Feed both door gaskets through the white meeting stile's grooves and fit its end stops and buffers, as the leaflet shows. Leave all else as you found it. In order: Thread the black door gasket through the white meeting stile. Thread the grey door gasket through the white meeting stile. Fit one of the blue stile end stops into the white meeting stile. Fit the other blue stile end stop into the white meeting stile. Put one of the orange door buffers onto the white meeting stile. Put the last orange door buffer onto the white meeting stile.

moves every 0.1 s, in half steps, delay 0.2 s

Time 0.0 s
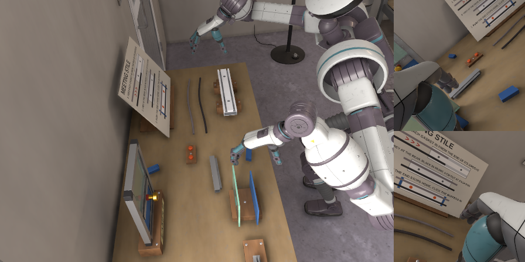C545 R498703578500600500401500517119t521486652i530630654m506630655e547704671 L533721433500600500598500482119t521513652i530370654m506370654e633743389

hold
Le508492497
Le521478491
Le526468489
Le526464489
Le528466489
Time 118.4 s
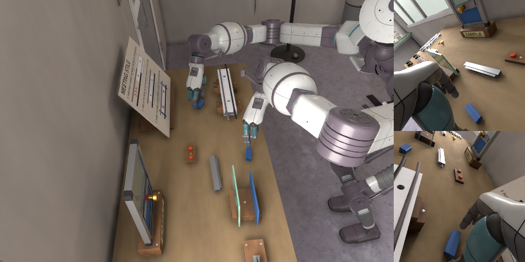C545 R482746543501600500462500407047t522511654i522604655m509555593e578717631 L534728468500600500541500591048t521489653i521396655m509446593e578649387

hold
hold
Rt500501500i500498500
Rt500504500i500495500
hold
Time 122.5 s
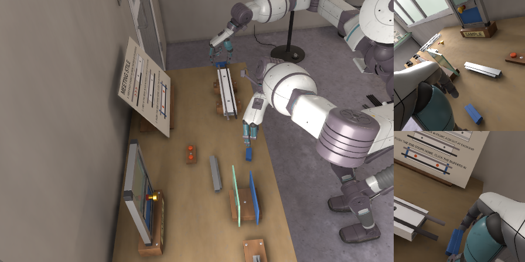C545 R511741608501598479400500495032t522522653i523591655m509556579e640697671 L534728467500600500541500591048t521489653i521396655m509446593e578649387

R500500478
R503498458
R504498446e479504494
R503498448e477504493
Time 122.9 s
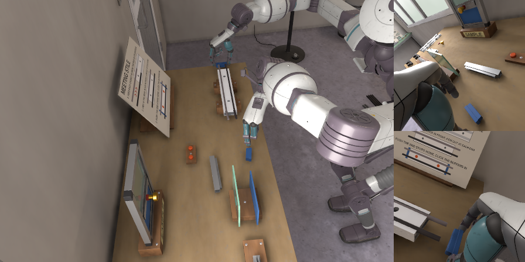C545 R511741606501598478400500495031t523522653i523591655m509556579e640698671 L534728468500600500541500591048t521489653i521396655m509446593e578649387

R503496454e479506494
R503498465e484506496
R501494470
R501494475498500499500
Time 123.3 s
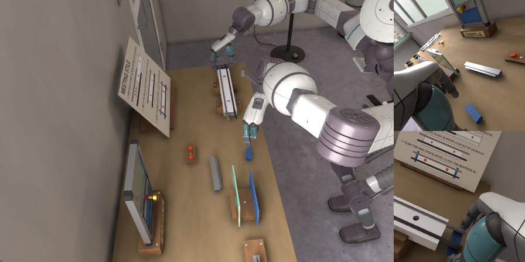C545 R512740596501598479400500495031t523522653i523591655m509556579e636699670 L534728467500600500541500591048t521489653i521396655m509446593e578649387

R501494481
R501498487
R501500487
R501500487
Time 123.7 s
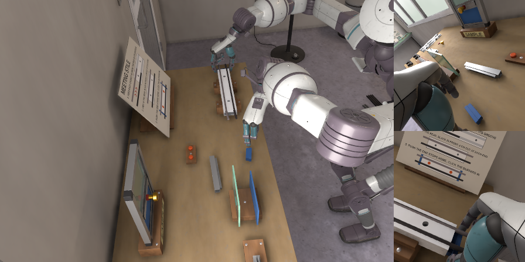C545 R512739591501598478400500496032t523521653i522591655m509556579e633700669 L534728468500600500541500591048t521489653i521396655m509446593e578649387

R499500487
R498500489
hold
R500500494500500500500
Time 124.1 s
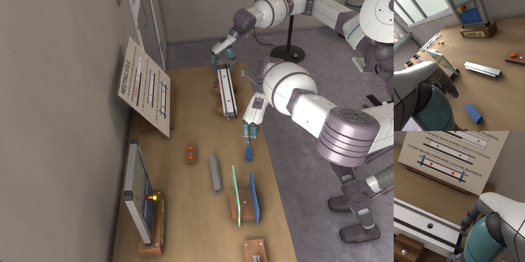C545 R512739589501598478400500496032t522521653i522591655m509556579e632700669 L534728467500600500541500591048t521489653i521396655m509446593e578649387

hold
hold
R498500495500500496500
R498500495499500491500
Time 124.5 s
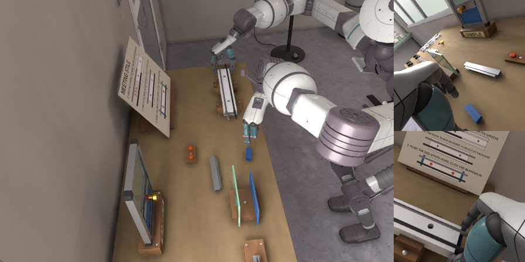C545 R512739589501598478400500496032t521521653i522591654m509556579e631701669 L534728468500600500541500591048t521489653i521396655m509446593e578649387

hold
hold
R502500494499498508500
R504500495501498515500
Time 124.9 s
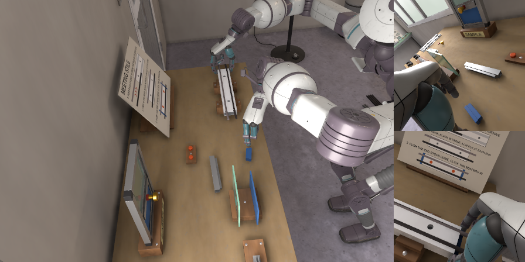C545 R512739589504597478400504496032t521521653i522591654m509556579e630701668 L534728468500600500541500591048t521489653i521396655m509446593e578649387

R504500495500500511500
hold
R498500493499500497500
R498500493500498494500t506530493i504471492
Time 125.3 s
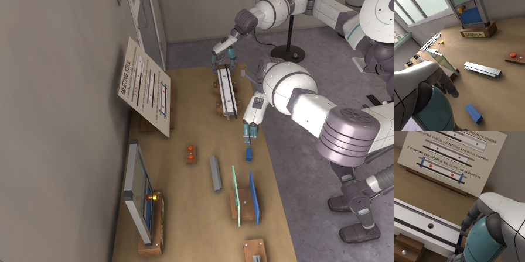C545 R513739589498598478400497496032t521521653i522591654m509556579e633700669 L534728468500600500541500591048t521489653i521396655m509446593e578649387

R498500493500498496500
hold
hold
R500500489
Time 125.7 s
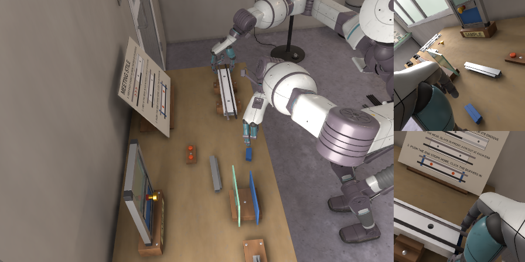C545 R512739589501598478400500496032t521521653i522591654m509556579e631701669 L534728468500600500541500591048t521489653i521396655m509446593e578649387

R499500485
R500500478
R500500477
Rt504530493i505471492
R501500481
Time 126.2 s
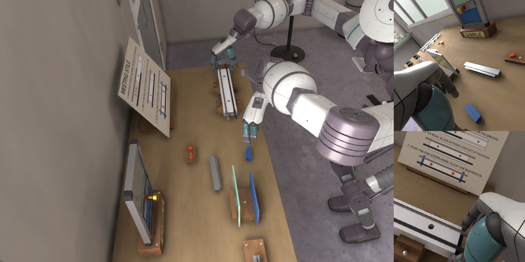C545 R512739588501598478400500496032t520521653i522591654m509556579e631701668 L534727468500600500541500591048t521489653i521396655m509446593e578649387

hold
hold
R499502487500498496500
R499502487499498491500
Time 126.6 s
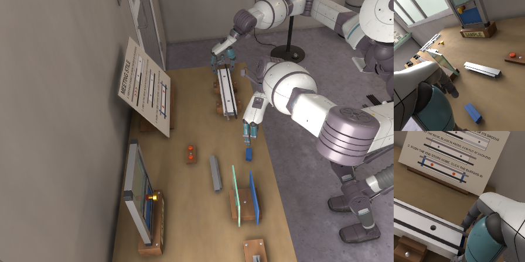C545 R512739587501598478400500496032t515521652i522591654m509556579e630701668 L534728468500600500541500591048t521489653i521396655m509446593e578649387

hold
hold
R502500488499500508500
R504500489499500515500
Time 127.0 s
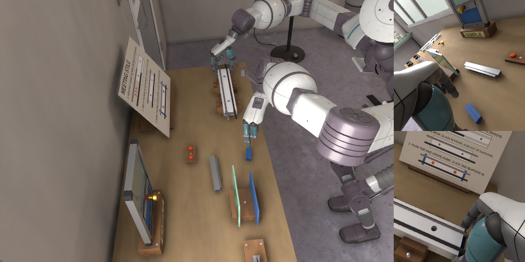C545 R512739587504598478400503496032t514521652i522590654m509556579e628702667 L534728468500600500541500591048t521489653i521396655m509446593e578649387

R504500489t511531494i504472493
R502500488499498504500
R500500489498498499500
R498500489500498496500
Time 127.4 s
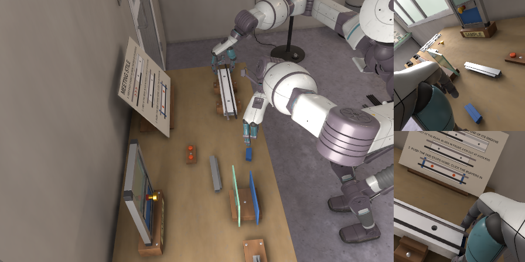C545 R513739587498598478400497496031t514522652i522591654m509556579e631701669 L534727468500600500541500591048t521489653i521396655m509446593e578649387

R498500489500500496500
hold
hold
Rt507518498i502483497
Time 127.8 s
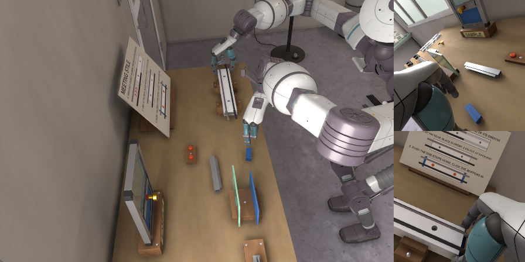C545 R512739586501598478400500496031t514521652i522590654m509556579e630701668 L534728468500600500541500591048t521489653i521396655m509446593e578649387

Rt503508500i501492499
Rt501500500i500501500
Rt501500500
Rt501500500i500501500
hold
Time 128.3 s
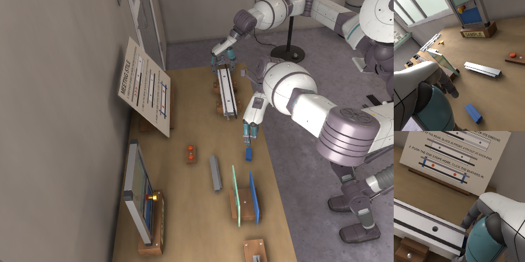C545 R512739586501598478400500496034t514519652i522591655m509556579e630702668 L534728468500600500541500591048t521489653i521396655m509446593e578649387

Rt501498500i500503500
Rt503495500i500508500m500499504
Rt505492500i499511500m500500507
Rt505491501i500511500m500500507
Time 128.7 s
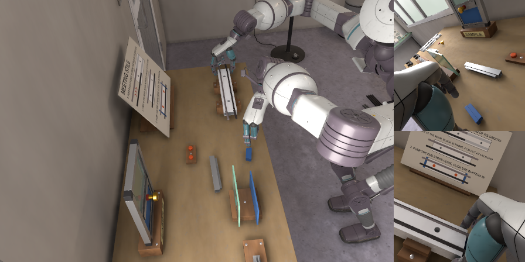C545 R512739585501598478400500496036t514518652i522593655m509556579e630702668 L534728467500600500541500591048t521489653i521396655m509446593e578649387

Rt504491501i500510500m500500508
Rt502491501i500510500m500499506
Rt501491500i500510500m500499505
Rt501490500i500510500m500500503
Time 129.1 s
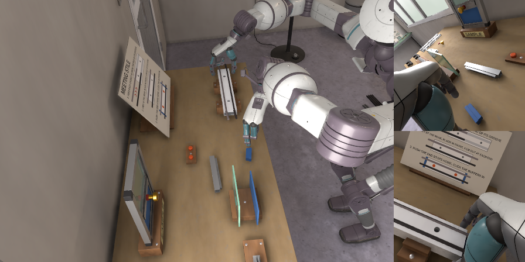C545 R512739585501598478400500496053t520507653i521607655m509555587e630702668 L534728467500600500541500591048t521489653i521396655m509446593e578649387

Rt501492500
Rt500490499i500510499
Rt500491498i500510498
hold
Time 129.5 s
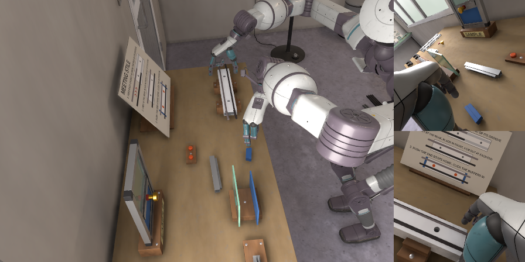C545 R512739585501598478400500496072t521495653i521620655m509555592e630702668 L534728467500600500541500591048t521489653i521396655m509446593e578649387

hold
hold
hold
hold
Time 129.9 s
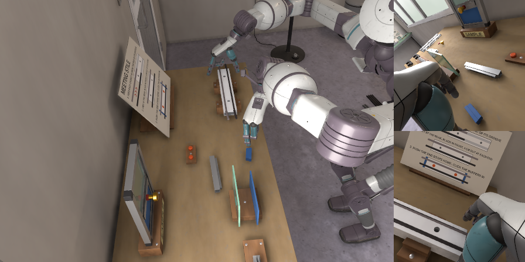C545 R512739585501598478400500496085t521486651i521629653m509555592e630702668 L534728467500600500541500591048t521489653i521396655m509446593e578649387

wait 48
R499482502t500508502i500498501 L498512493500492500500
R500460504t500512502i500495502 L497524486500482500500
R498436510t500514501i500492501e494482500 L495534479500472500500e494500510
R496428516502498501500t500512500i500490501 L493540478500466500500e495486518
R493440525505486504500t500511500i500491500 L496538481499470502500e492498514
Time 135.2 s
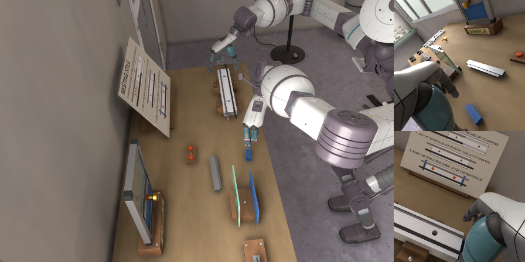C545 R513733586501598478400500496074t521496653i521626654m509555593e629701668 L533731466500600500533500594048t521489653i521396655m509446593e577650387

R493462529510472508500t500506500i500493499 L497532486499478502500e492512505
R493480525512462513500t500507500i500493499 L498532493500488500500e491518501
R495488519513458516500i500492500 L498534495e492514503
R495492519515456517500i500499500 L499536497
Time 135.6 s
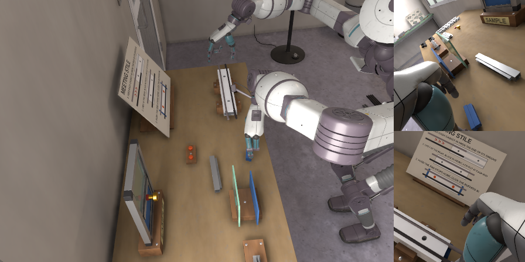C545 R511722591499599483402496482056t521508653i521612655m509555593e629698668 L533739462499600500514500599048t521489653i521396655m509446593e576650390

R493492523515454517500t501513499i501490500m500500498 L500534500
R493494525515454517500t500501500i500498500m500500501 L500532500
R492496527515456517500t500501500i500498500m500500501 L498528499
R494498528515456517500t500494501 L500518500
